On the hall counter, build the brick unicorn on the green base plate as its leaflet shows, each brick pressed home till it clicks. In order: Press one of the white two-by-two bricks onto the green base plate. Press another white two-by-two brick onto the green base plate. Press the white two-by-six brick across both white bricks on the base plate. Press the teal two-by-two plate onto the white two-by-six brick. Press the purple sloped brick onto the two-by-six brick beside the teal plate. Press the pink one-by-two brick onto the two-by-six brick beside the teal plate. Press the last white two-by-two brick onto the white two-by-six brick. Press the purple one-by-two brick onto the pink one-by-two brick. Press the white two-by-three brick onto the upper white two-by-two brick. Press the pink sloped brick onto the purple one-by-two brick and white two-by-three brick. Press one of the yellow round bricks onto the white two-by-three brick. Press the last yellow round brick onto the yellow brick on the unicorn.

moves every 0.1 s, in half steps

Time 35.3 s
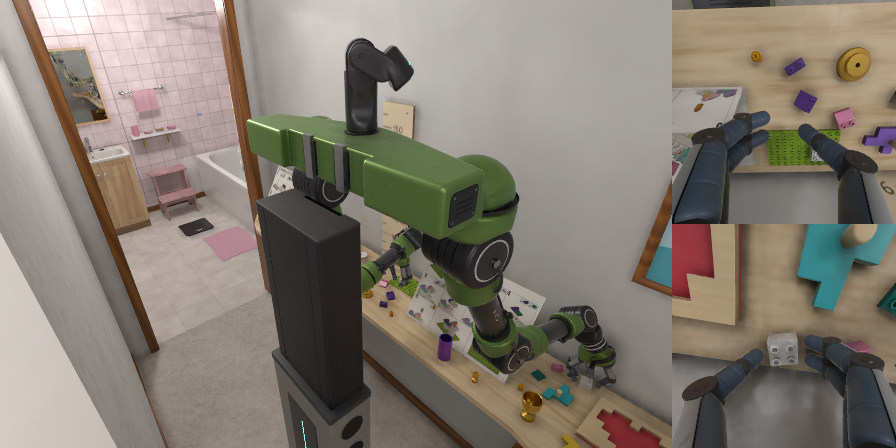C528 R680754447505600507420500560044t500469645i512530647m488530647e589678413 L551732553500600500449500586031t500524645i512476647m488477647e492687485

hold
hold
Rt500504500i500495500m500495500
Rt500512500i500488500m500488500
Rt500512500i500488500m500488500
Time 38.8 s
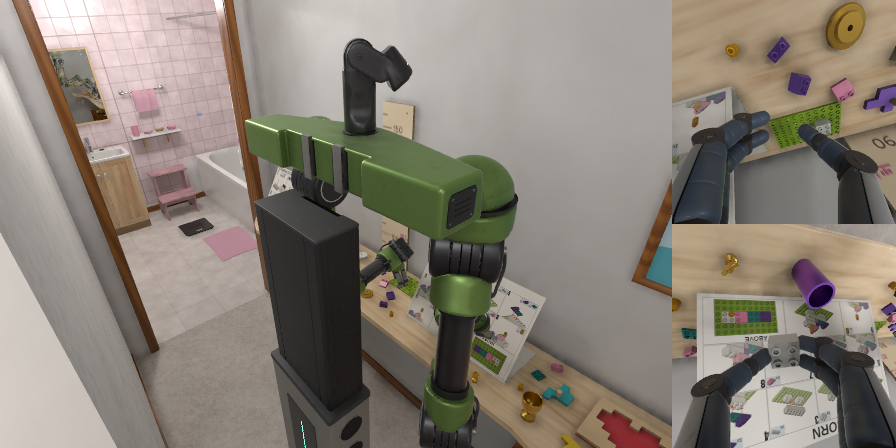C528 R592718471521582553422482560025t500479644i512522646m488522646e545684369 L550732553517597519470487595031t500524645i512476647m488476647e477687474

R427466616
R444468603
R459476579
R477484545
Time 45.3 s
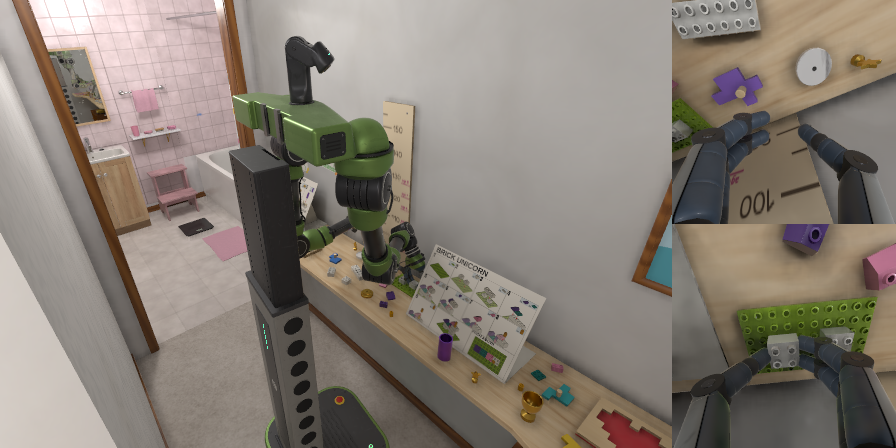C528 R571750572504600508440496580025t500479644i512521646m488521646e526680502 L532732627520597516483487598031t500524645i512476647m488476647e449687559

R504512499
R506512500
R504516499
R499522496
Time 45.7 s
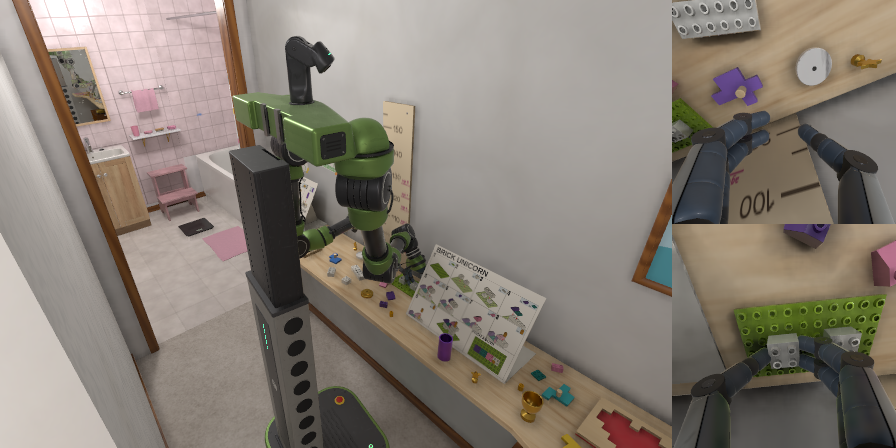C528 R572753572504600508440496580025t500479644i512521646m488521646e526680503 L532732627520597516483487598031t500524645i512476647m488476647e449687559

R497518495t500522492
hold
hold
hold
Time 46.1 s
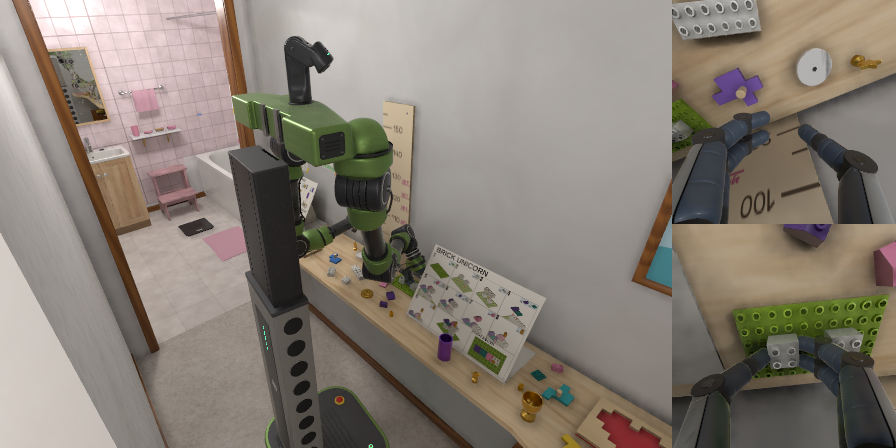C528 R572753572505600508440496580025t500479644i512521646m488521646e526679503 L532732627520597516483487598031t500524645i512476647m488476647e449687559

R496518493
R496520493
Rt500525489i500480493m500479493
hold
hold
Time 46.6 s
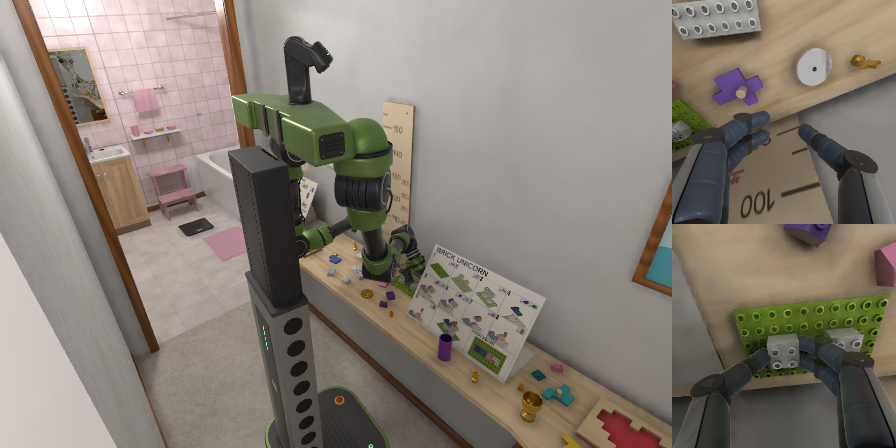C528 R572753572505600508440496580025t500479644i512521646m488521646e526679503 L532732627520597516483487598031t500524645i512476647m488476647e449687559

R496524493
R496528491
hold
hold
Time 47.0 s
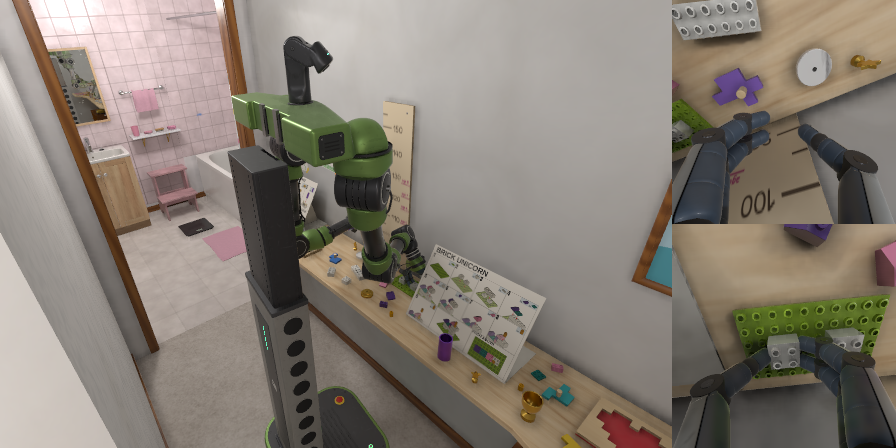C528 R572753572505599509440496580025t500479643i512521645m488521646e526679503 L532732627520597516483487598031t500524645i512476647m488476647e449687559

hold
R497514495t500519493i500484495m500484494
R497502497500500500500t500506498i500494499m500494499
R499498498t500499500i500501500m500501500
Rt500498500i500502500m500502500
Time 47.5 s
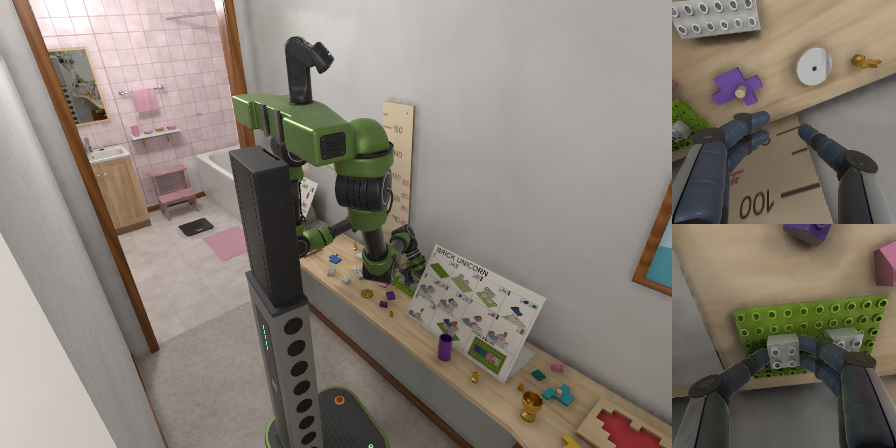C528 R572753572505600509440496580028t500477644i512522646m488523647e526680503 L532732627520597516483487598031t500524645i512476647m488476647e449687559

Rt500498500i500503500m500503500
R497500497
Rt500499500
R497498497i500501500
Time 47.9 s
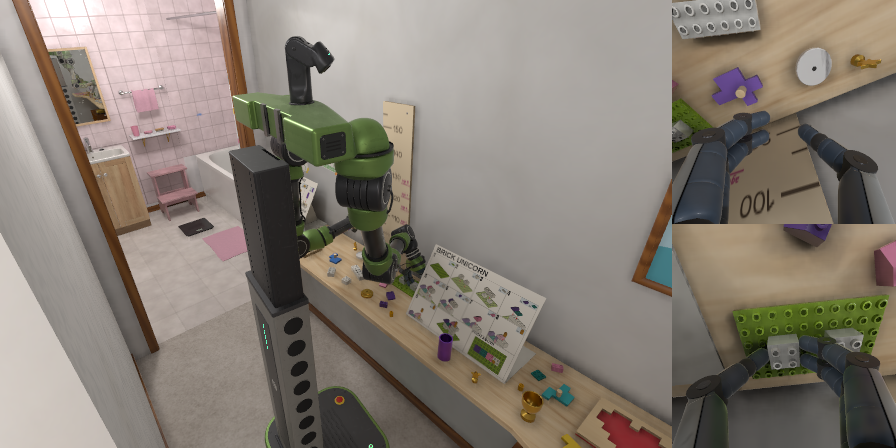C528 R572753572505599509440496580032t500475644i512524645m488525647e526680502 L532732627520597516483487598031t500524645i512476647m488476647e449687559

R499482498
R501466496
R511458485495500503500t500499501i500502501m500502500
R518462473489500507500t500498501
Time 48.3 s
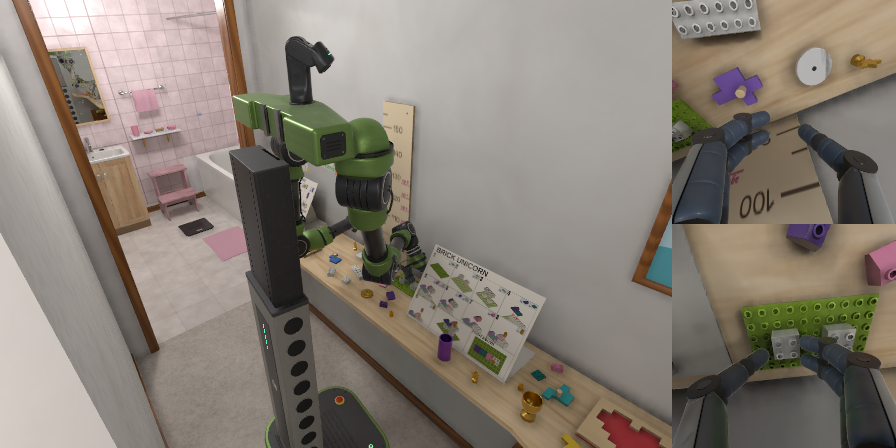C528 R572748571504600507440497580034t500475644i512525646m488526647e526680501 L532732627520597516483487598031t500524645i512476647m488476647e449687559

R523480469486500510500t500497501i500502501
R520498472487500507500t500498501
R511514480491500504500
R503520489
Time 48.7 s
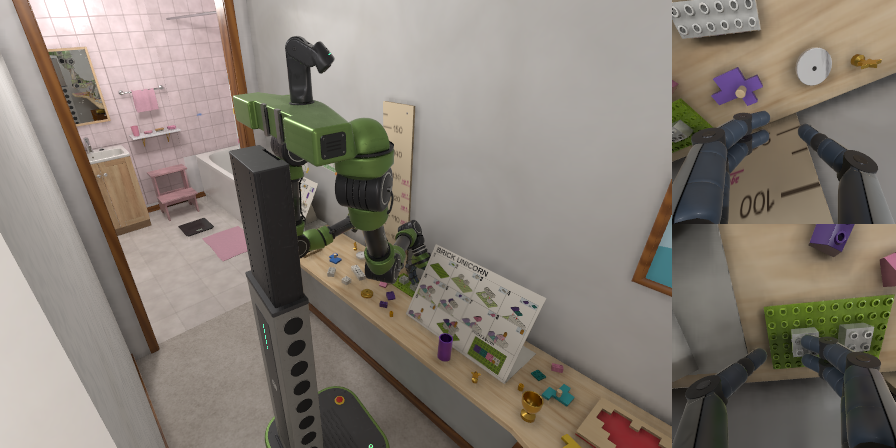C528 R576748567500600500440500580037t500472645i512526647m488527647e528679502 L532732627520597516483487598031t500524645i512476647m488476647e449687559

R498516494
R499510496
R499510496i500501500
R499512496
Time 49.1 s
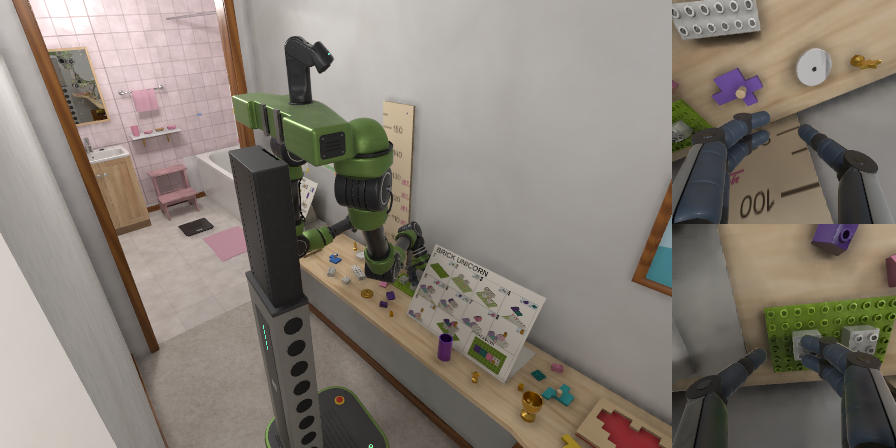C528 R575749566500600501440500580037t500472645i512526646m488526646e528679503 L532732627520597516483487598031t500524645i512476647m488476647e449687559

Rm500501501
Ri500502501m500502501
hold
Ri500503501
hold
Ri500503502m500503502
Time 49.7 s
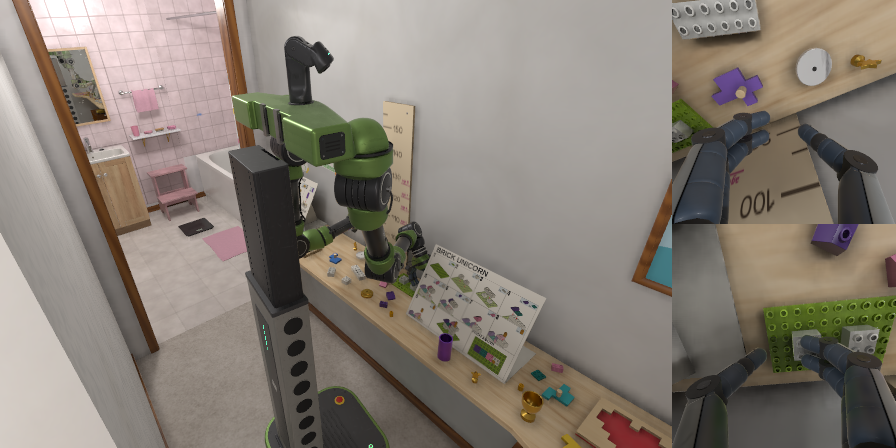C528 R575749566500600501440499580037t500472645i512526646m488526646e529679503 L532732627520597516483487598031t500524645i512476647m488476647e449687559

R498514494
R498516494i500504502m500503502
hold
Rm500504502
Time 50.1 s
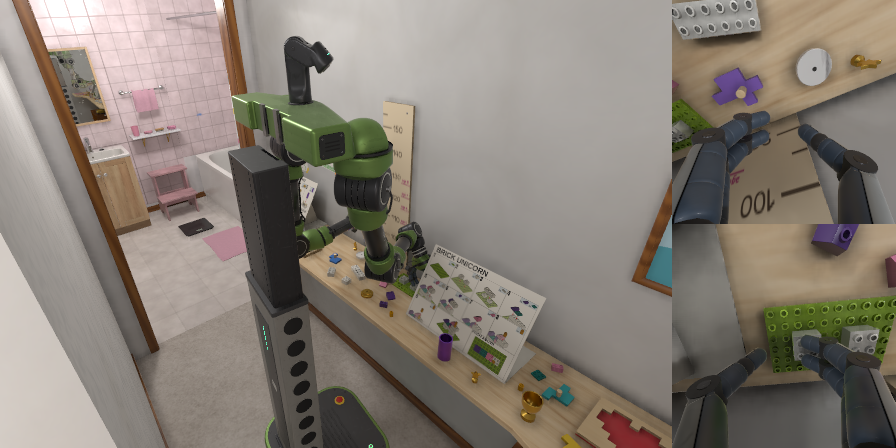C528 R575749566500600502440499580037t500472645i512526646m488526646e529679503 L532732627520597516483487598031t500524645i512476647m488476647e449687559

hold
Ri500505502
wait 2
R499502496m500505502
R499488498 L498498501t500504500i500496500m500496500
R498470501498500499500 L481486505499500502500t500507500i500494500m500494500
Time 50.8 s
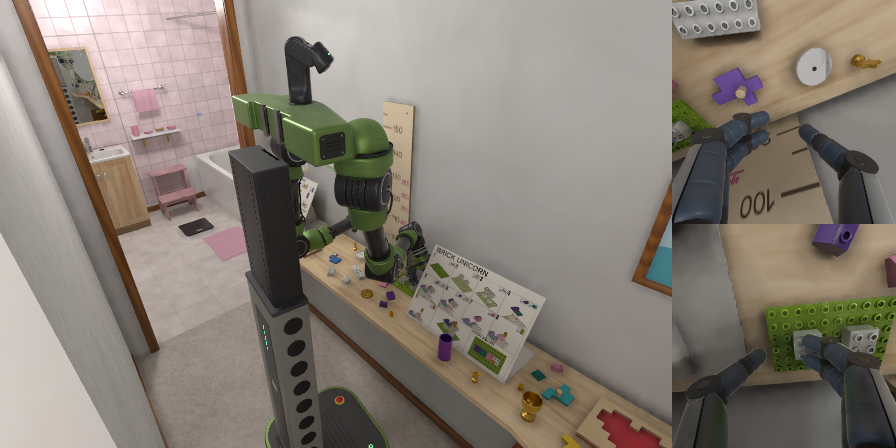C528 R576748566499600501440499580040t500472645i512529648m488529647e528679502 L532732627520597516483487598034t500526646i512475647m488475647e449687559

R491458504499496498500i500504501 L455472510495500505500m500494500
R466450519499482498500i500499499m500499500 L424452518492500508500
R436456533499466498500t500497500i500500499m500500499 L402438521490498511500
R412470550500452500500i500499499m500499499 L391430526491498513500
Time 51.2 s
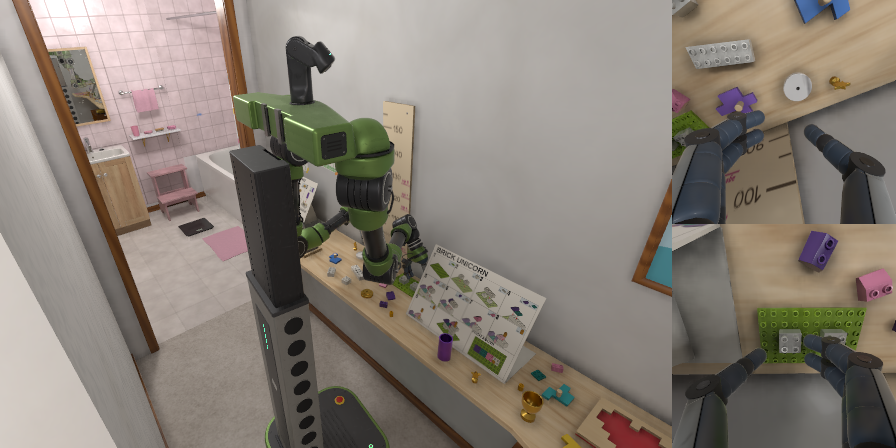C528 R569741570500600501430500572042t500471645i512530647m488530647e526680502 L519724631515598512483491598044t500531646i512471647m488470647e447687556

R400484559498444501500t500497500i500500499m500500499 L388428529489498513500
R395492565498442501500 L388430529489500515500
R395496567500440500500 L390430529489500515500
R395496565501440502500 L390428529489500515500
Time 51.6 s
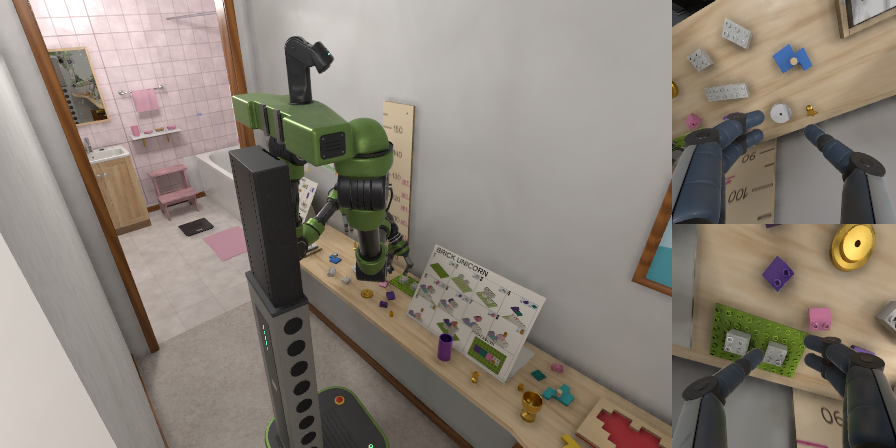C528 R552739581500600500410501544044t500469645i512530647m488530647e520680504 L500712636507600505484496599044t500531646i512470647m488470647e447687552

R394496563501440502500 L392430528489498515500
R394494561501442502500 L407440522491498513500
R394496561502442501500 L430456516494500510500
R394496563502442501500 L461474508
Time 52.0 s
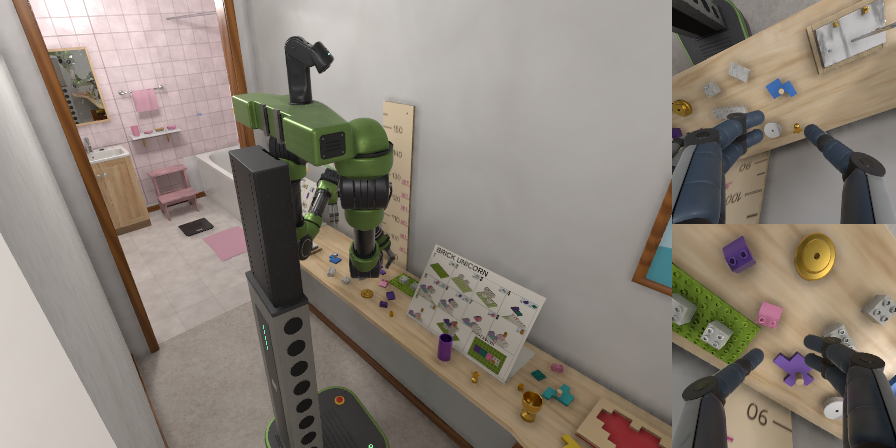C528 R533739592500600499401500510044t500469645i512530646m488530647e514679507 L485703640501600500483500599044t500531646i512470647m488470647e452687554

R394496563502440501500 L482488503
R394500563500440500500
R402506559500444500500
R428520541500460500500
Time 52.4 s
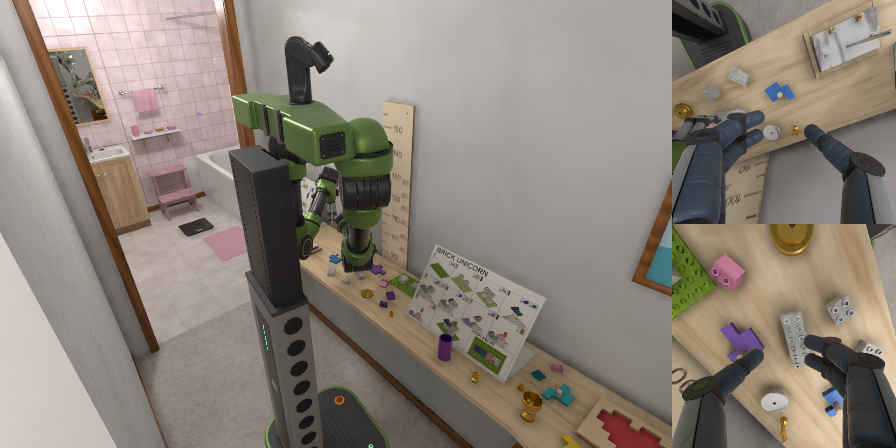C528 R516739603500600499403500476044t500469645i512530646m488530647e508676513 L484702640500600500484500599044t500531646i512470647m488470647e452687554

R460528521502478501500
R485524506
L501498496
hold
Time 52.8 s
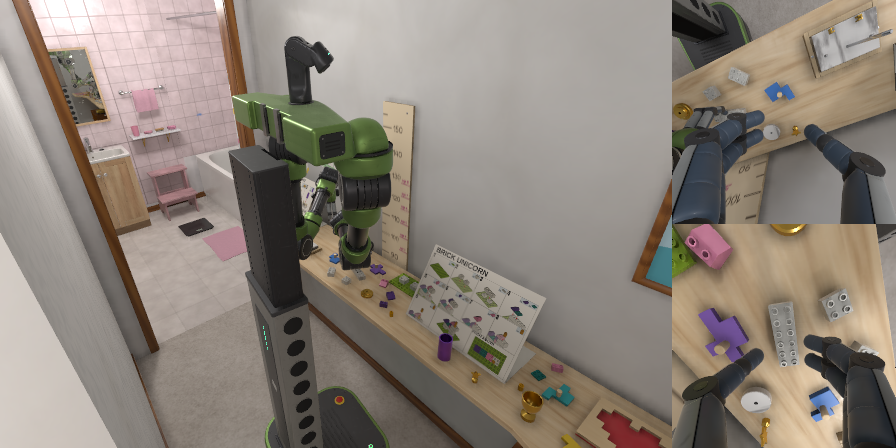C528 R513743605500600500405500470044t500469645i512530646m488530647e506675515 L484702640500600500483500599044t500531646i512470647m488470647e452687555

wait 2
R499500498
hold
L499498496
L498496494
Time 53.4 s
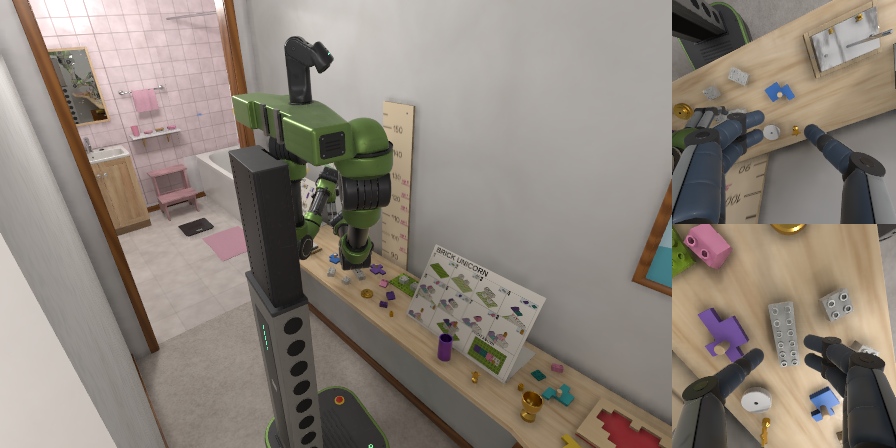C528 R513743605500600500404500470044t500469645i512530646m488530647e506675515 L484702640500600500483500599044t500531646i512470647m488470647e452687554

hold
R499498496
hold
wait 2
R497518497500494500500
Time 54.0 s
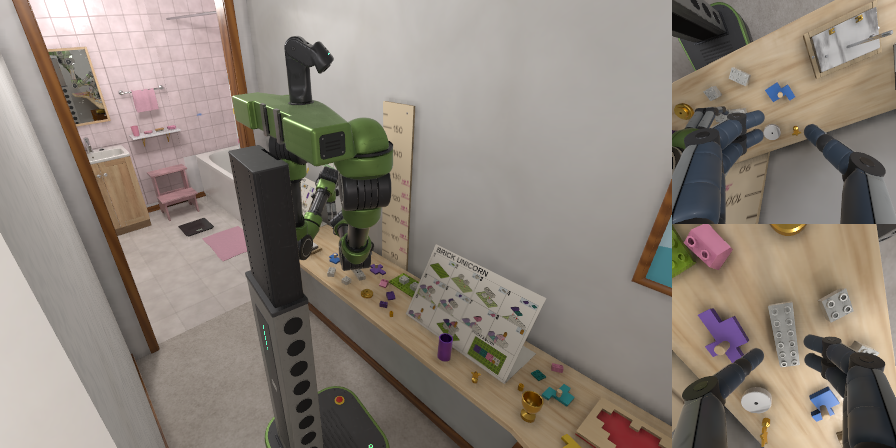C528 R513743605500600500405500470044t500469645i512530646m488530647e506675515 L484702640500600500483500599044t500531646i512470647m488470647e452687554

R495540495500488500500
R497556495500488500500
R497556495
R499540496
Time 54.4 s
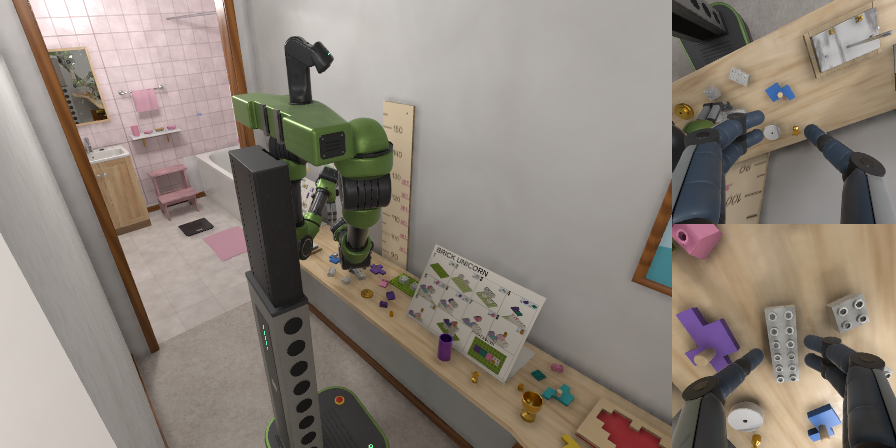C528 R512752605500600500406500465044t500469645i512530646m488530647e506674515 L484702640500600500483500599044t500531646i512470647m488470647e452687554

R499524496
hold
hold
R499500498
Rt500504500i500496500m500495500
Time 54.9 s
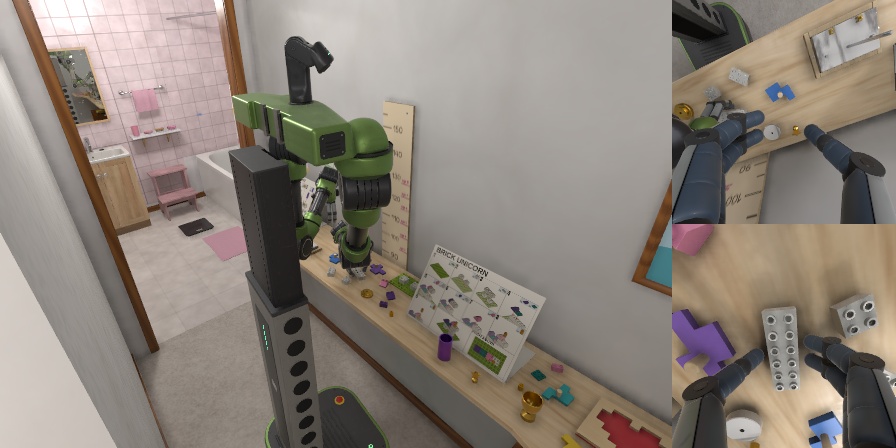C528 R512754605500600500406500465044t500469645i512530646m488530647e506674516 L484702640500600500483500599044t500531646i512470647m488470647e452687554

Rt500512500i500488500m500488500
Rt500512500m500488500
Rt500504499i500497499m500496499
Rt500513495i500490497m500489496
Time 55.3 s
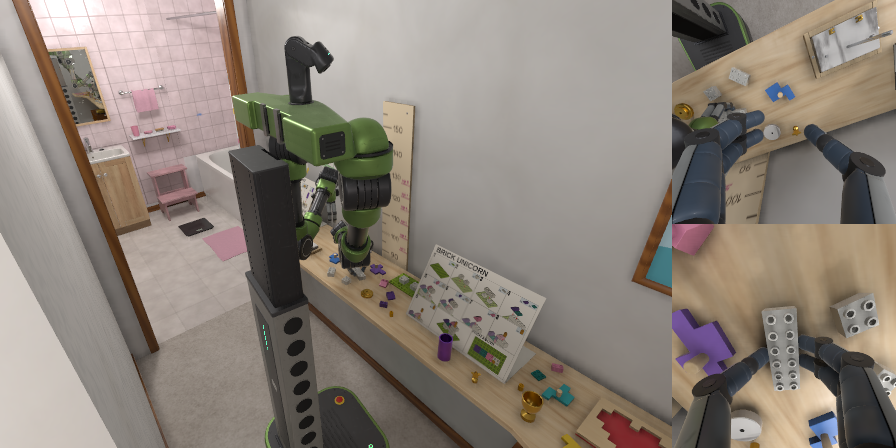C528 R512754605500600500406500465029t500476646i512522647m488522647e506674516 L484702640500600500483500599044t500531646i512470647m488470647e452687554

Rt500525488i500481492m500480492
Rt500531484i500475490m500475490
Rm500475490
Ri500474490m500474489
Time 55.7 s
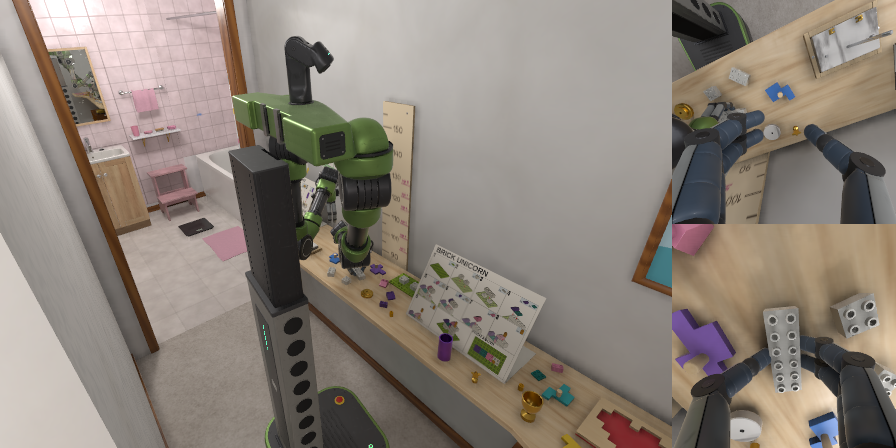C528 R512755605500600500406500465025t500480644i512522646m488522646e506674516 L484702640500600500483500599044t500531646i512470647m488470647e452687554

hold
Rt500528486i500474489
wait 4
R499498496
hold
hold
hold
R501480496
R507460494500498500500
R532444481500494500500
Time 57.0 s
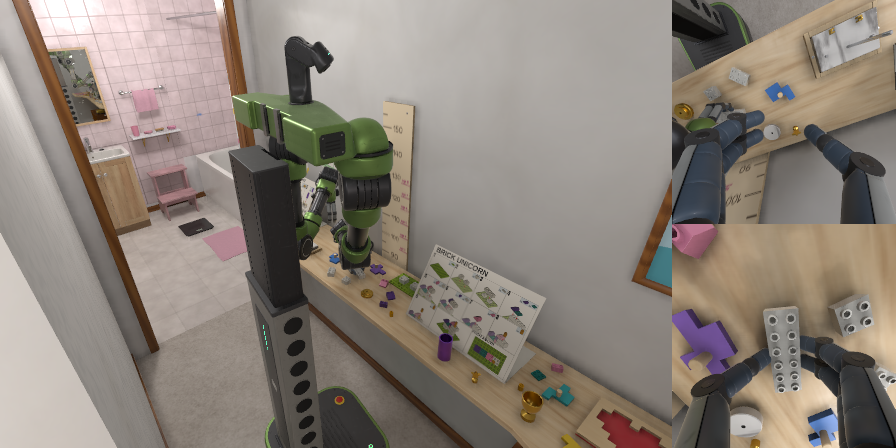C528 R512752604500600500406500465025t500480644i512522646m488522646e506675515 L484702640500600500483500599044t500531646i512470647m488470647e452687554

R564444467498490501500
R598454449499486502500
R619466440497482503500
R632478435497480503500
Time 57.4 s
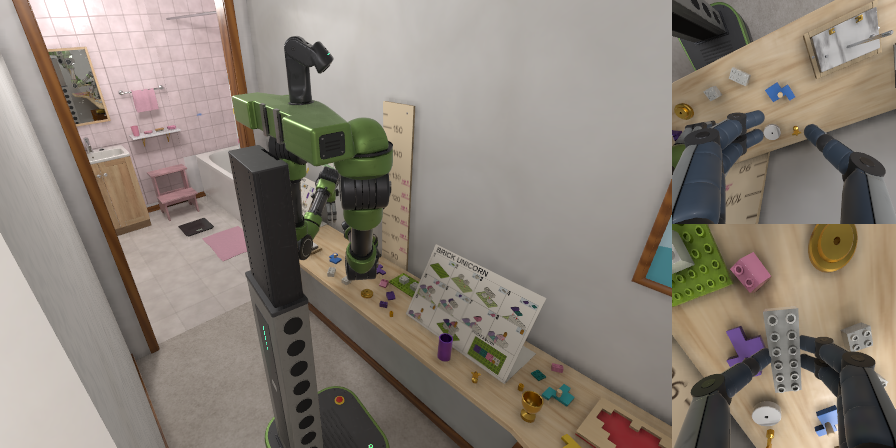C528 R526744598498600499409498458025t500480644i512522646m488522646e512680504 L484702640500600500483500599044t500531646i512470647m488470647e452687554

R634480434497480503500
R634482434499480502500 L499500498
R631482433499480502500
R631488433499480502500
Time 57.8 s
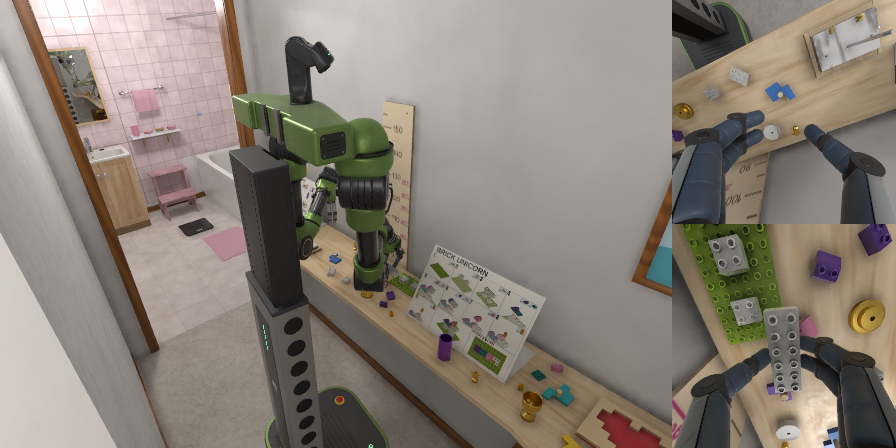C528 R549741587497600497415496447025t500480644i512522646m488522646e518684494 L484702640500600500483500599044t500531646i512470647m488470647e452687554

R626496436499480502500
R591514453499486502500
R549526475t500528487m500473488
R514524490
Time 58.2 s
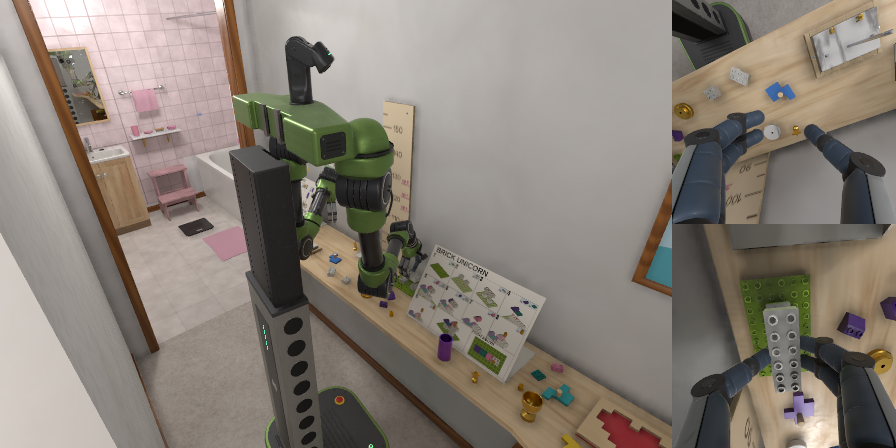C528 R567742579495600496421493440025t500480644i512522646m488522646e522684490 L484702639500600500483500599044t500531646i512470647m488470647e452687554

hold
R498502499
hold
hold
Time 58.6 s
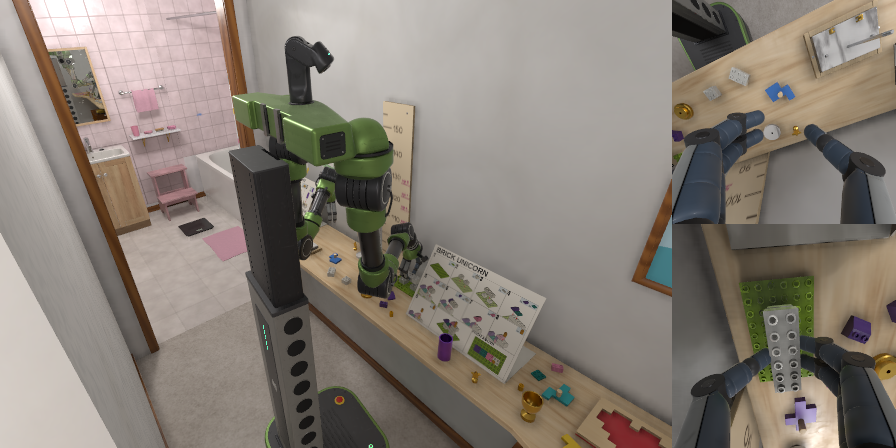C528 R567744578495600496421494440025t500480644i512522646m488522646e522684490 L484702640500600500483500599044t500531646i512470647m488470647e452687554

R499504496499500498500
R499510496501498498500
R499514496
R499514496
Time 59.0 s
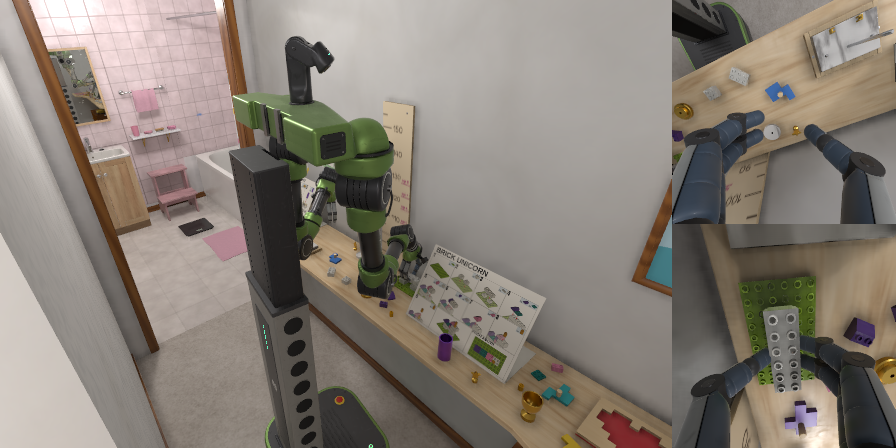C528 R567746578496600496421495439025t500480644i512522646m488522646e521685490 L484702640500600500483500599044t500531646i512470647m488470647e452687554

R498512499
R496512501
R496514501
R498516499
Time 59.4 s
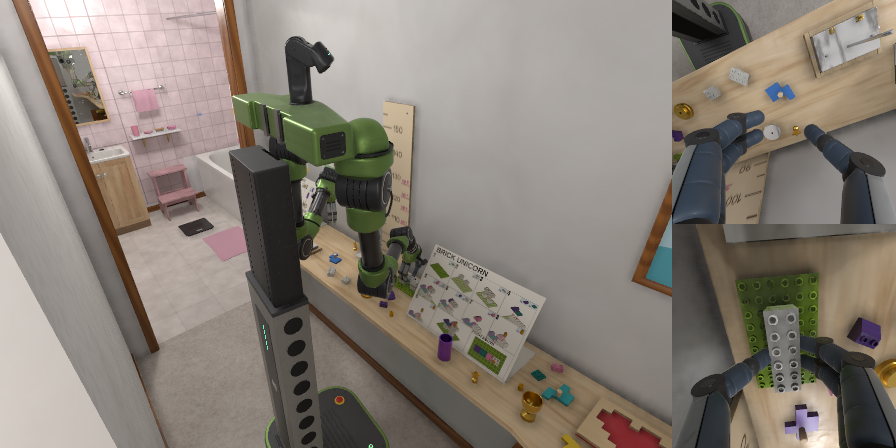C528 R567748579496600496421495439025t500480644i512522646m488522646e521684490 L484702639500600500483500599044t500531646i512470647m488470647e452687554

R497518495
R497522495
R497522495
Rt500529485i500475490m500475490
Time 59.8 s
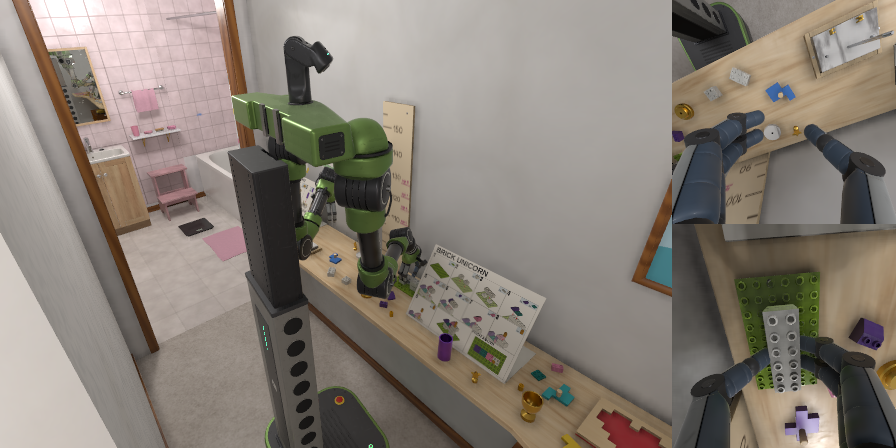C528 R567749579497600497421496439025t500480644i512521646m488521646e521684490 L484702639500600500483500599044t500531646i512470647m488470647e452687554

R498518494
hold
hold
R496520493
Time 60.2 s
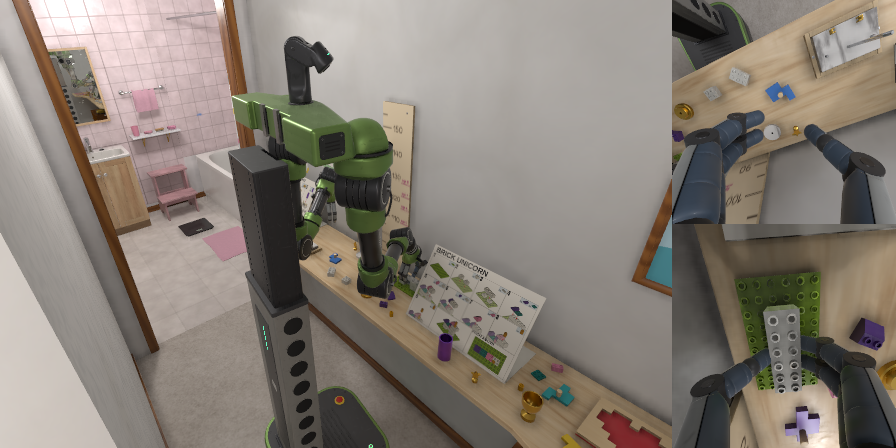C528 R567749579497600497421495439025t500480643i512522646m488522646e521684490 L484702639500600500483500599044t500531646i512470647m488470647e452687554

R496524491
hold
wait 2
R498510494t500515494i500487496m500486496
R499500496500500500500t500500501i500500501m500500501
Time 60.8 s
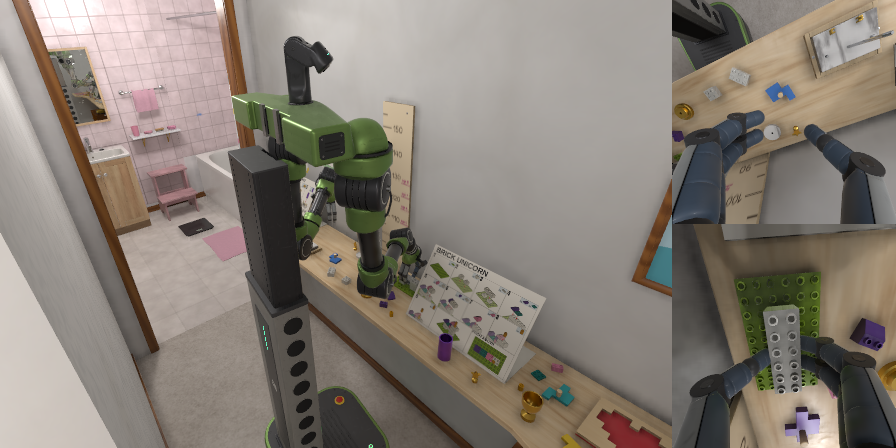C528 R567749579497600497421495439025t500480643i512522646m488522646e521684490 L484702639500600500483500599044t500531646i512470647m488470647e452687554

R499498496t500499500i500501500m500501500
Rt500498500i500503500m500503500
hold
Rt500499500
